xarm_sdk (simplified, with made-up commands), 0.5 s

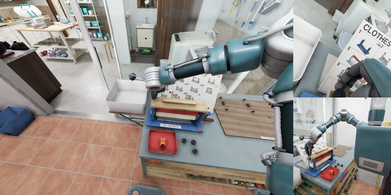R 560 25 200, 1 1 -100, 98 -18 0, 18, tips 17 30 124, 23 62 126, 7 63 125, -11 43 56, -22 42 51. Base. Camera 135 9 622, 69 10 -72, 14 -99 0
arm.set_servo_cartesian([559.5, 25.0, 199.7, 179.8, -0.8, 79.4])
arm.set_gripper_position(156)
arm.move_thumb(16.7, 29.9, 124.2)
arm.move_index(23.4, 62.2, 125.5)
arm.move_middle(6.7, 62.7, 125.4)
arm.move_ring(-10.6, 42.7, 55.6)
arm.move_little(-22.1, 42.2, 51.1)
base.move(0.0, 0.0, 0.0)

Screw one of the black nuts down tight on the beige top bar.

arm.set_servo_cartesian([558.8, 24.5, 198.7, 180.6, -0.4, 14.3])
arm.set_gripper_position(23)
arm.move_thumb(17.2, 43.1, 121.1)
arm.move_index(22.0, 54.9, 123.1)
arm.move_middle(5.7, 55.2, 122.2)
arm.move_ring(-10.8, 43.0, 55.2)
arm.move_little(-21.6, 41.7, 51.5)
base.move(0.1, 0.0, 0.0)
